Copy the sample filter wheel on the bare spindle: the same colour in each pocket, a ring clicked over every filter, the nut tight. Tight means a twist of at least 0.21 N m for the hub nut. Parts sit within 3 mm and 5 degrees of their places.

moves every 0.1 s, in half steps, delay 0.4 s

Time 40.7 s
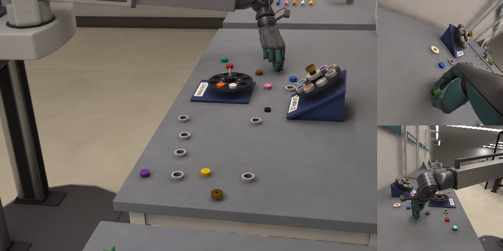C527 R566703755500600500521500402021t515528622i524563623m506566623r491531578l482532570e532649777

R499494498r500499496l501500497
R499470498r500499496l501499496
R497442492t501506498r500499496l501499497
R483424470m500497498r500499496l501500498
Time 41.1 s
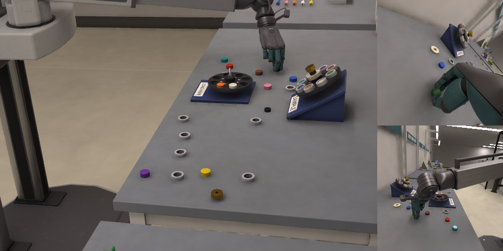C527 R566703755500600500521500402019t515528622i524562623m506562623r491531578l482532570e532649777

R465422445
R449442418t500506498r500500496l501500499
R439470403
R435488396
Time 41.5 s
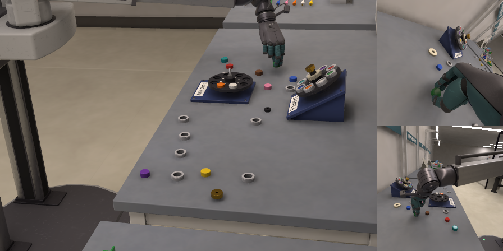C527 R566697755500600500521500402017t515530623i524561623m506563623r491530575l483531566e532644777

R434496394499500503500
R435500396
R436502398
R441508407
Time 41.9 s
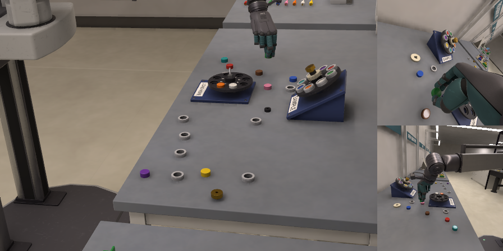C527 R556685740501600501521500402017t515530622i524561623m506562623r492530572l483531564e522633763

R451514422
R468526446
R480534469
R493526486
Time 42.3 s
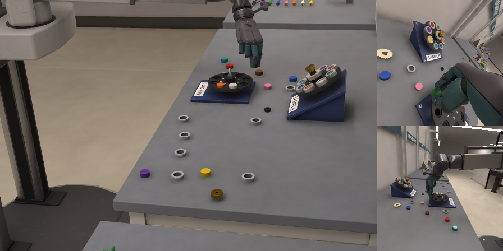C527 R542685718500600500521500402017t514530622i524561623m506562623r492530571l483531563e508633745

R498508494
hold
hold
R502502499
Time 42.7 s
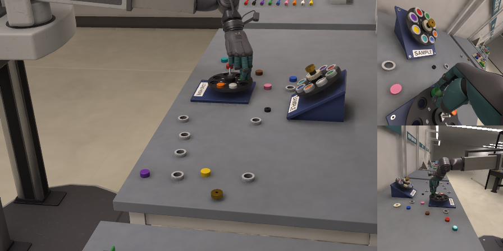C527 R534690706500600500521500402017t514530622i524561623m506562623r492530571l483531563e501637735

hold
R502506499
R500508500
R500508500
R499508498
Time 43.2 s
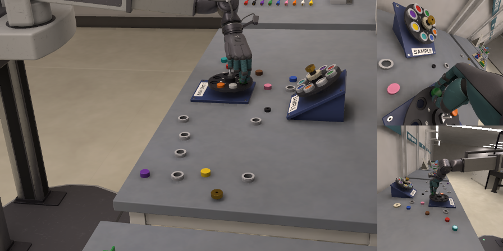C527 R534691705500600500521500402017t514530622i524561623m506562623r492530571l483531563e500638734

R501506497
hold
hold
hold
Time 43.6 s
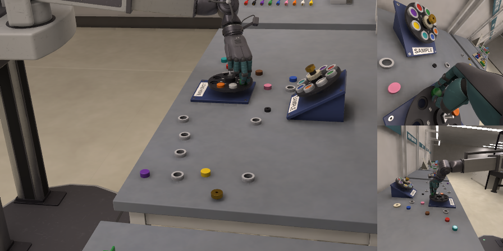C527 R534692706500600500521500402017t514530622i524561623m506562623r492530571l483531563e501639734

Rt501503500i500498500m500499500r500500499
R500500500500502500500t500501500i500501500m500501500r500500501l500500501
Rt500499500r499500500l499500500
R501500497500502500500i500501500r500500499l501500500
R501500497t500499500i500501500m500501500r500500499l501500500
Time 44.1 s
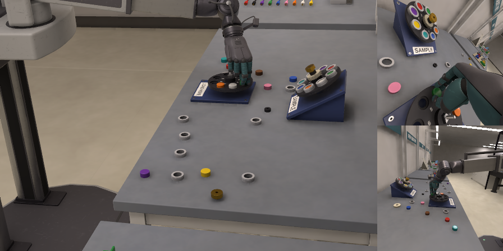C527 R534693705500600500521500402017t514530622i524561623m506563623r492530571l483531563e501640734

R501500497502502499500t500499500i500502500l501500500
R500498500t500495500i500505500m500505500
R500490500500502500500i500508500m500506500r500501503l500500502
R499464504t501497500l499501504
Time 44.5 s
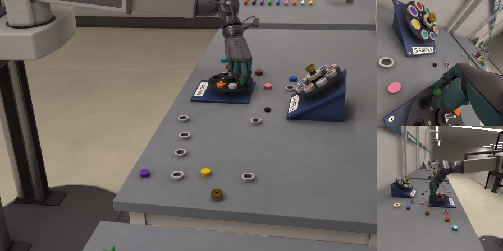C527 R534693705500600500520500402020t514528622i524562623m506564623r491530572l482531563e501640735

R498436513r500501503
R495424551500498500500i500501500m500501500r500501503l500502504
R490432591500496500500l500501502
R486458620500494500500l500501502
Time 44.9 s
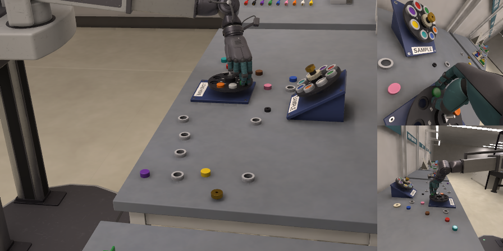C527 R534692706500600500518500402028t514524622i524567623m506568623r492530572l483531564e501639734

R484484631500492500500r500500501
R483498636501492502500l500500502
R483502636501494502500
R485516635503494501500
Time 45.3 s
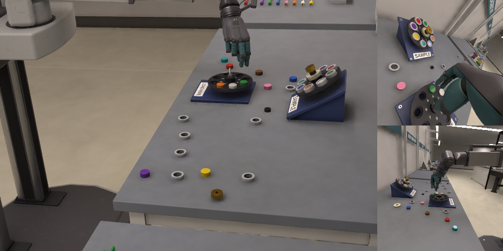C527 R533678716500600500520500402032t515524622i524571623m506571623r492532577l482532568e499627744

R484532627503494501500
R487558600503494501500
R492576571
R495580540
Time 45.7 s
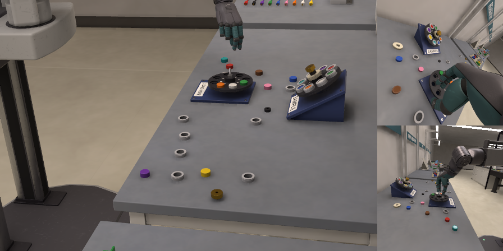C527 R529676744500600499524499403032t515524622i524571623m506571623r492532578l482532570e494625767

R498566518
R501538504
R500514500
R499502498500498500500
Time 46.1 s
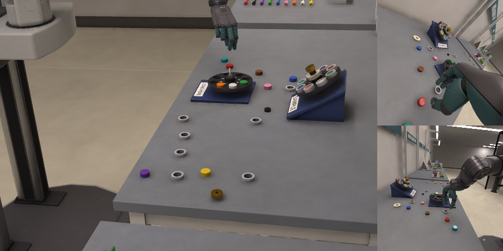C527 R526687766500600500528500404032t515524622i524571623m506571623r492532578l482532570e491634785

hold
hold
R502512495
R502522493
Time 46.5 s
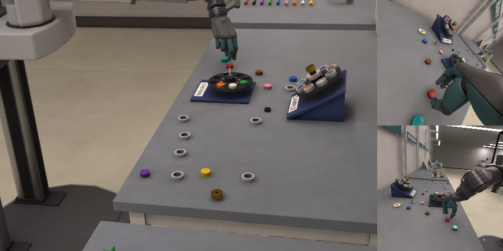C527 R526696769500600500528500404032t515524622i524571623m506571623r492532578l482532570e492642787

R500528494
R501524496
R501518496
R501514497
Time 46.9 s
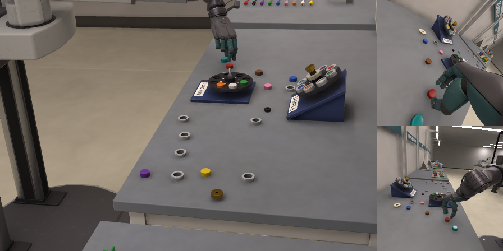C527 R526697769500600500529500404032t515524622i524571623m506571623r492532578l482532570e491643787

hold
hold
hold
Rt500505500i500497500m500497500
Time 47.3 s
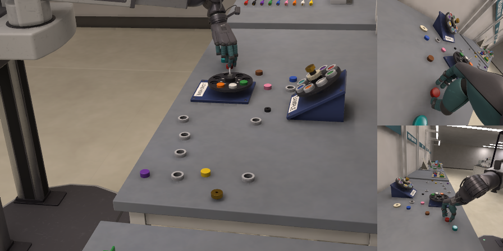C527 R526702768500600500529500404032t515524622i524571623m506571623r492532578l482532570e491647786

Rt500506500i500495500m500495500
Rt500506500i500495500m500495500
Rt500505500i500495500m500495500
Rt500505500i500495500m500495500
Rt500505499i500495499m500495500
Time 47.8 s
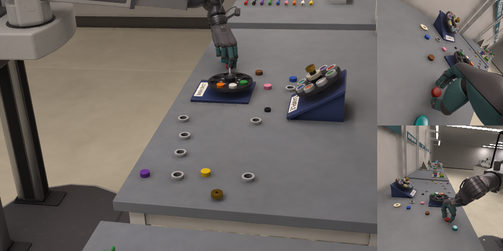C527 R526703768500600500529500404031t515525622i524570623m506570623r492532578l482532570e491648787

Rt500500499i500497500m500500499
Rt500506498i499498500m500498499r500499499l501500499
R501484497t500507498r500499496l501499497
R501450496m500497499l501499496
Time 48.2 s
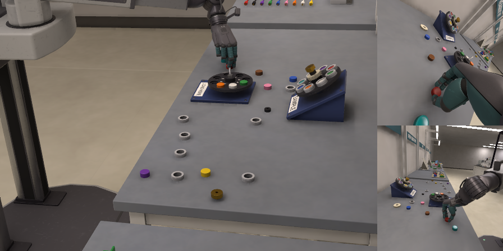C527 R526703768500600500529500404019t515531623i524564623m506564623r492532578l482532570e491648787

R505426473500494500500r500499496l501499496
R513418436500480500500r500499496
R520434401502468499500r500499496l501500498
R525464380502462499500
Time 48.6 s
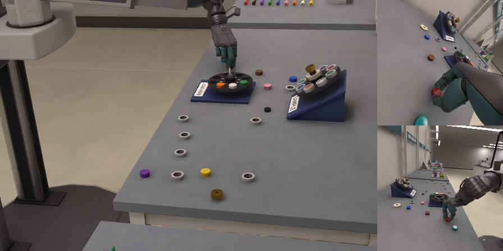C527 R526702768500600500529500404017t515531622i524563623m506564623r492531577l482532569e491647787

R527488369500458500500
R528498365500456500500
R525504370499458498500
R521510382499462498500
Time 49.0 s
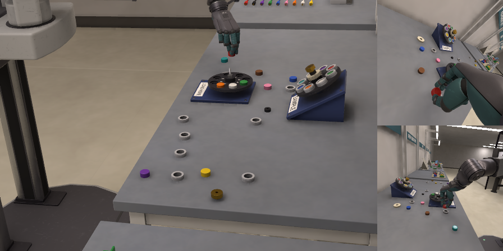C527 R529686756500600501541501409017t515532622i523563623m507564623r492530572l483531564e490634775

R517522407499470498500
R512534438499480498500
R507534468499490498500
R504518488
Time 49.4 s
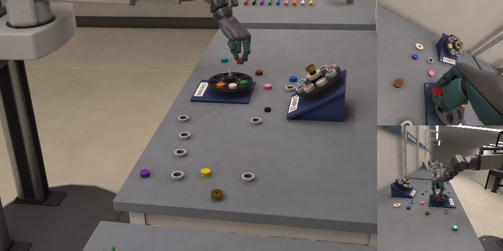C527 R534685729499600501567501425017t515532622i523563623m507564623r492530571l483531564e489632747

hold
hold
R499502498
R501504497
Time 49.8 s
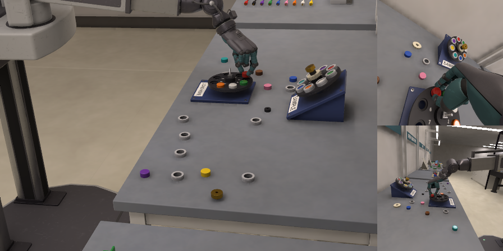C527 R537690715500600501578501437017t515532622i523563623m507564623r492530571l483531564e489637733

R501506497
R501508497
R499510498t501505499r500500498
R499510498
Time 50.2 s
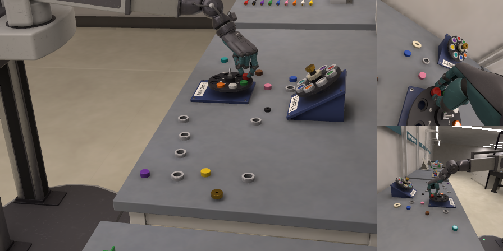C527 R537691715500600500578500437017t515532622i523563623m507564623r492530571l483531564e488637732

hold
hold
hold
R502502499t501504499i500499500r500500499
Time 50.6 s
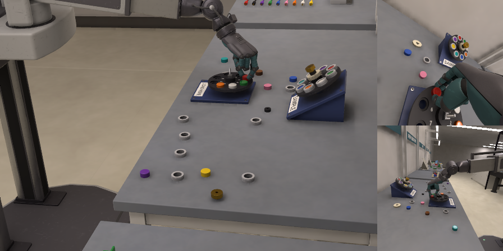C527 R537693715500600500578500437017t515531622i523563623m507564623r492530571l483531564e489639732

R502502499500502500500t500501500m500499500
Rt500499500i500501500m500501500r499500500
R501502497500502500500r499500500
Rt500499500i500501500m500501500r500500499
R501500497500502500500t500499500i500502500m500502500r500500499
Rt500497500i500504500m500503500
